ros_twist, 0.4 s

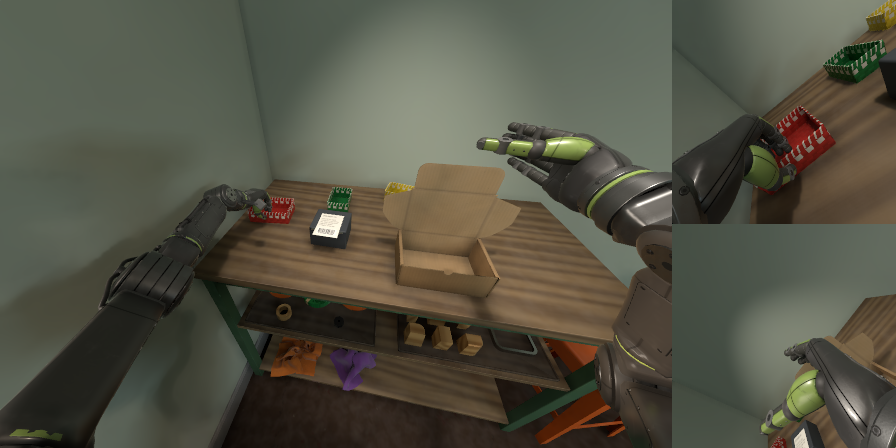R 448 -245 414, 75 66 4, 66 -75 -4, 96, tips 15 -12 123, 21 106 124, 4 106 125, -13 107 122, -28 104 102. L 787 254 49, 31 -9 -95, -91 24 -33, 19, tips 15 -29 124, 21 -61 126, 4 -65 125, -12 -64 122, -28 -65 109. Base. Head 0 37. Camera 110 -1 513, 79 0 -61, 0 -100 0

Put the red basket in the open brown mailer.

right_twist: {linear: {x: 0.000, y: 0.001, z: 0.000}, angular: {x: 0.00, y: 0.00, z: 0.00}}
right_gripper: {position: 0.096}
right_thumb: {thumb_x: 0.000, thumb_y: 0.000, thumb_z: 0.000}
right_index: {index_x: 0.000, index_y: 0.000, index_z: 0.000}
right_middle: {middle_x: 0.000, middle_y: 0.000, middle_z: 0.000}
right_ring: {ring_x: 0.000, ring_y: 0.000, ring_z: 0.000}
right_little: {little_x: 0.000, little_y: 0.000, little_z: 0.000}
left_twist: {linear: {x: 0.002, y: 0.001, z: -0.004}, angular: {x: 0.00, y: 0.00, z: 0.00}}
left_gripper: {position: 0.006}
left_thumb: {thumb_x: 0.000, thumb_y: -0.011, thumb_z: 0.000}
left_index: {index_x: 0.000, index_y: 0.017, index_z: 0.000}
left_middle: {middle_x: 0.000, middle_y: 0.015, middle_z: 0.000}
left_ring: {ring_x: 0.000, ring_y: 0.015, ring_z: 0.000}
left_little: {little_x: 0.000, little_y: 0.016, little_z: 0.000}
cmd_vel: {linear: {x: 0.000, y: 0.000}, angular: {z: 0.000}}
head: {pan: 0.00, tilt: 0.00}
